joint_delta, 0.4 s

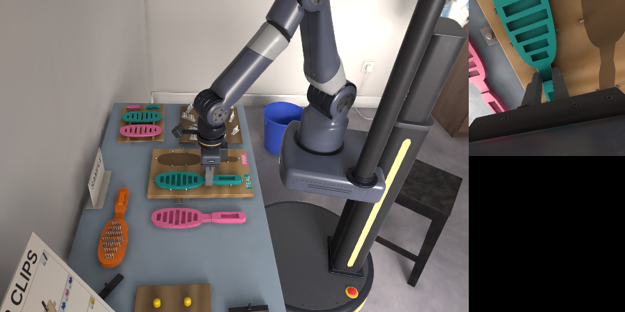R joints -41 35 98 0 46 27, 368 270 28, 0 0 -100, 24 -97 0, 19. Torso joints 432. Base. Camera 237 1003 717, 7 -77 -63, -99 -15 8

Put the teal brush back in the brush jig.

R500500498499503501518
